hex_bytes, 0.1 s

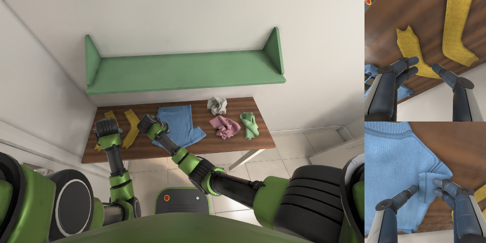R -141 784 374, -18 98 9, -91 -14 -38, 29, tips 0 -24 145, 12 22 147, -12 22 147. L -374 700 369, -2 97 26, -81 -16 56, 26, tips 0 22 145, 12 -21 146, -12 -21 146. Base. Camera 1612, 0 85 52, 100 0 0

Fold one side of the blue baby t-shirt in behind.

8047FE810800800800C48800800800800800800800800800800800800800800800CA8800800800800800800800800800800800800
